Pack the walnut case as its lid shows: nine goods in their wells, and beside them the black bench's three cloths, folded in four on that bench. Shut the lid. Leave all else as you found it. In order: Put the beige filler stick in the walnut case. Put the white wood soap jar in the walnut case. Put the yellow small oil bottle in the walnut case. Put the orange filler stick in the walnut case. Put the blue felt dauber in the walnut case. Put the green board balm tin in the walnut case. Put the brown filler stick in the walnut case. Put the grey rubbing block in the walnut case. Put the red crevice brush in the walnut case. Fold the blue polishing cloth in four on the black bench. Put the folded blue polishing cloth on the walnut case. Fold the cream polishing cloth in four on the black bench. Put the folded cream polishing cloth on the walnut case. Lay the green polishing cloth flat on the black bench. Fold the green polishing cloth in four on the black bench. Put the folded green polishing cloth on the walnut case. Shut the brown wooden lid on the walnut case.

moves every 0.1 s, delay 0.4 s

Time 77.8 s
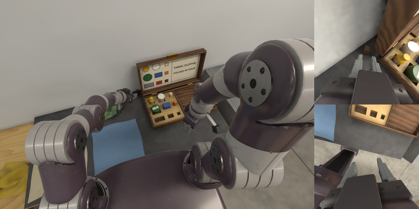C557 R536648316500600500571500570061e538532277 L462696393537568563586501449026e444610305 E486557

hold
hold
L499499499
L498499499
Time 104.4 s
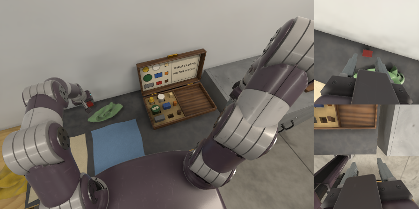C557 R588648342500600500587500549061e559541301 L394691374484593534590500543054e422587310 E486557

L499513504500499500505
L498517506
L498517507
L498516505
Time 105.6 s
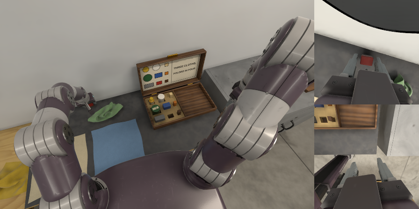C557 R588648342500600500587500549061e559541301 L392702378484593534590500543052e420598314 E486557

L500499499500500500495
L500499499500500500495
L500499499500500500495
L500499499500500500495
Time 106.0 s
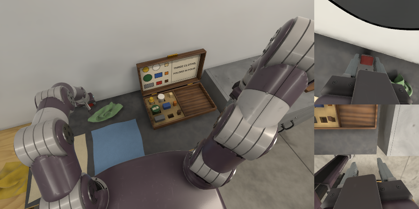C557 R588648342500600500587500549061e559541301 L393702378484593533590500543042e420598314 E486557

L500499499500500500495
hold
hold
L499499499501500500495
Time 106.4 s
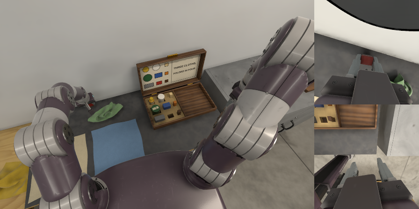C557 R588648342500600500587500549061e559541301 L393702378483593533590500543033e420598314 E486557

hold
hold
hold
L500490499
L500480499
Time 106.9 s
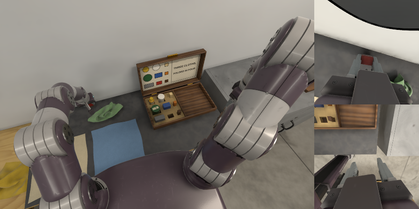C557 R588648342500600500587500549061e559541301 L392702378483593534590500543033e420598314 E486557

L501473499
L501470499
L503465499
L508464497
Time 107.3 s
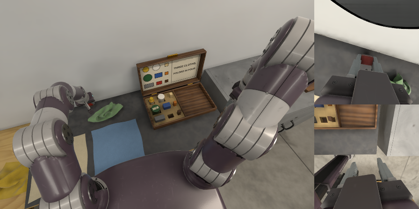C557 R588648342500600500587500549061e559541301 L392699378483593534590500543033e421597313 E486557

L523472495499501500500
L539483493
L548492491500502499500
L551497491500502499500
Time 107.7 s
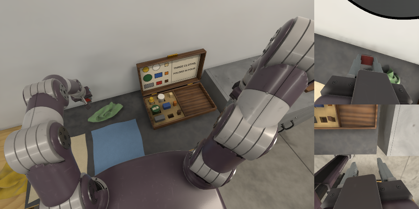C557 R588648342500600500587500549061e559541301 L394684378483592534590500543033e423584310 E486557

L552499490
L551500490499501499500
L551500490500502499500
L551500490
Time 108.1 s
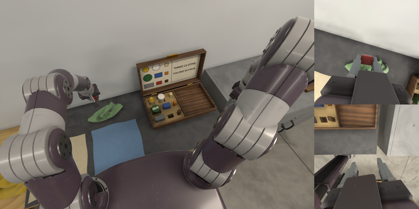C557 R588648342500600500587500549061e559541301 L410679375484592535591500542033e430577308 E486557

L551500490500502499500
L551500490
L552500490499502499500
L552499490
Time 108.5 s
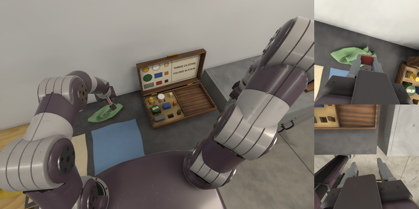C557 R588648342500600500587500549061e559541301 L435679371484592535592500540033e445575303 E486557

L551499490500502499500
L551500490
L551500490500502499500
L550500490
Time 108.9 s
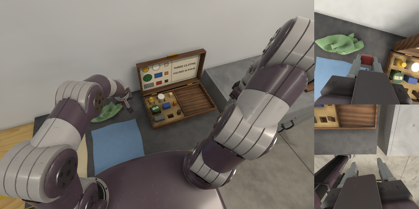C557 R587648342500600500587500549061e559541302 L454679368485593534592501538033e454575301 E486557

L551500490
L552499490500502499500
L551499490
L550500489500502500500
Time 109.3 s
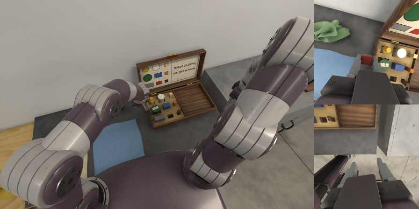C557 R587648342500600500587500549061e559541302 L478679364486593535593500536033e467577297 E486557

L549500489
L548502490500502499500
L539510492
L528519494
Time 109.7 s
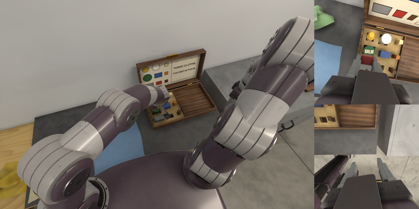C557 R587648342500600500587500549061e559541302 L500679360486593535594501534033e479581296 E486557

L514523497
L504524498
L500521499
L499516499
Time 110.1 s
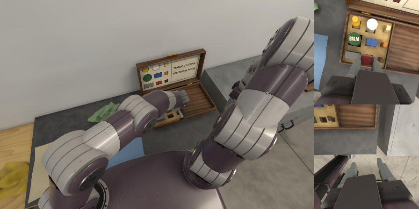C557 R587648342500600500587500549061e558541302 L516682358487593535594501533033e486586295 E486557

L499508499
hold
L499499499
hold
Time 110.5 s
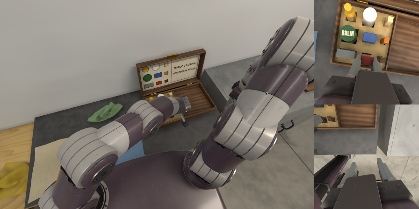C557 R587648342500600500587500549061e558541301 L519692357487593535595500533033e490594296 E486557

hold
L500500500
L501502501500501500500
L500503501
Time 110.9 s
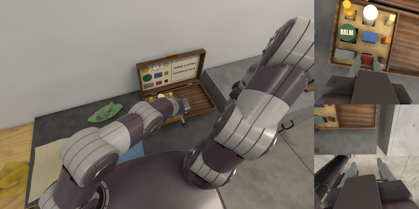C557 R587648342500600500587500549061e558541302 L518694357488593535595500532033e490595297 E486557

L499503499
L499501499
L499501499
L499502499
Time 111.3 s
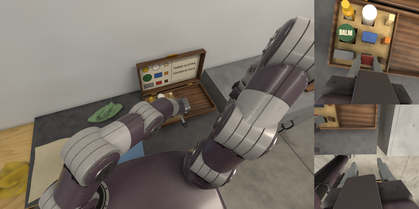C557 R587648342500600500587500549061e558541302 L519694358488593535595500532033e490596297 E486557

L499503499
L500504499
L500505499
L499505498
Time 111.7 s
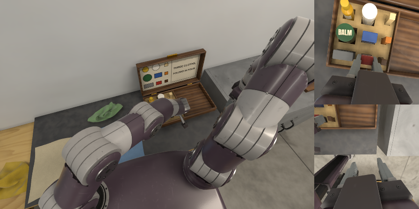C557 R587648342500600500587500549061e558541302 L519696358488593535595500532033e491597298 E486557

L499505499
L499504499
L499502499
hold
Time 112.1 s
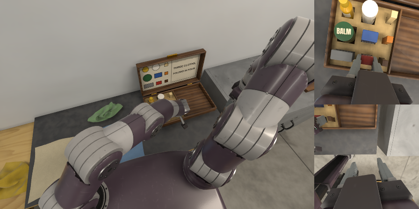C557 R587648342500600500587500549061e558541301 L519698358488593535595500532033e491599298 E486557

hold
hold
L499499498500500500514
L499499498500500500509
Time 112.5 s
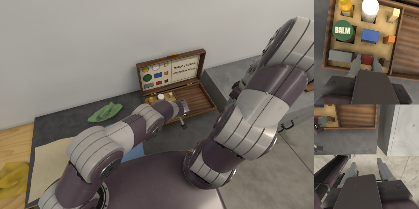C557 R587648342500600500587500549061e558541301 L519700358488593535595500532033e491601298 E486557

L500499499
hold
hold
hold
L499490497
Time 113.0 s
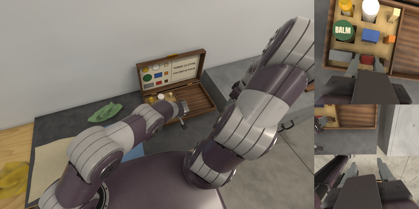C557 R587648342500600500587500549061e558541302 L519700358488593535595500532042e491601298 E486557

L499480496
L498474494
L496471493500500500505
L489469494500501500500e489477490
Re499502500 L481471494499503501500e484475491
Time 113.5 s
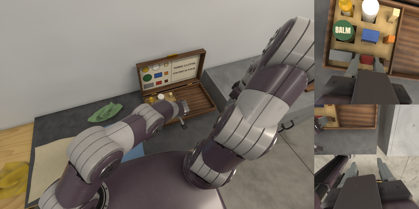C557 R587649342500600500587500549061e558541301 L519698357488593535595500532042e491599298 E486557

L478480495498508502497
L478489497496513502500
L476495498496516502500
L474497499496517503500
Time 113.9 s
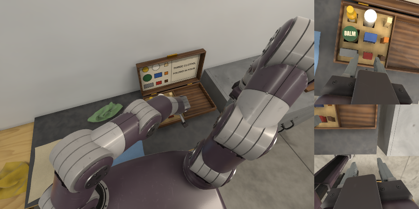C557 R587648342500600500587500549061e558541301 L516685355489593536595500530047e485586293 E486557

L472498499496516503500
R498499499500499500503 L471499499496516503500
R492501501500496500500 L470499499496516503500
R485503503500493500494 L470498499496516502500
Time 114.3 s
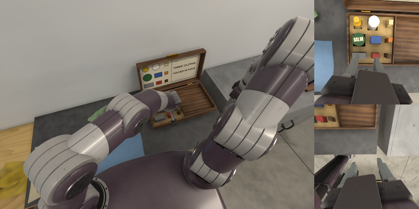C557 R587648342500600500587500549061e558541301 L508680354493594533599503513044e480580293 E486557

R477504505500488500500 L470498499496516502500
R470505507500485500500 L470499499496517503504
R467506508500483500500 L470498499496517503500
R466506508501483500496 L470498499496516503497
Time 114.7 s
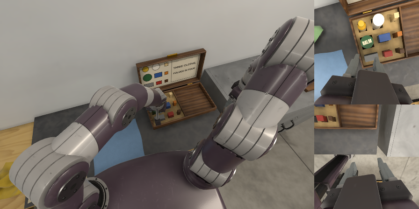C557 R586648343500600500586500551064e558541302 L495680354497596529599507488044e473575295 E486557

R465507508501482501500 L470498499496516503500
R465507509500482501500 L470498499496517503500
R465508509500482500500 L470499498496517503500
R464509509501482500497 L470499498496517503500
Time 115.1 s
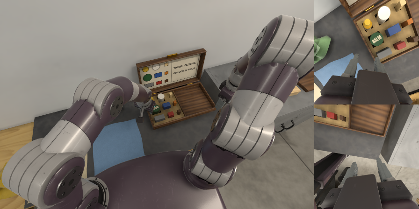C557 R575651346500600499573500568058e554541304 L483680354501597523593508463048e466571298 E486557

R461510510501483501507 L470499498496516503500
R459510511500483501500 L470498498496516503500
R457511511500483501500 L469498498496517503500
R457513510500484501500 L469498499496516502500
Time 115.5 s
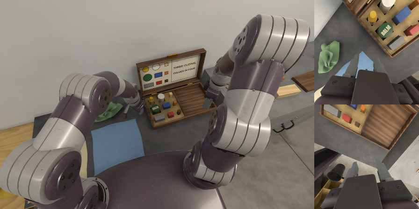C557 R558655351501600500549500587051e546542309 L469679354503599516578507438045e457569301 E486557

R457514511501484501500 L470498499496516502500
R457514512501484501497 L470498498496516503504
R457513511500484501507 L472499498497515503500
R457513511500484501500 L474499498497514503500
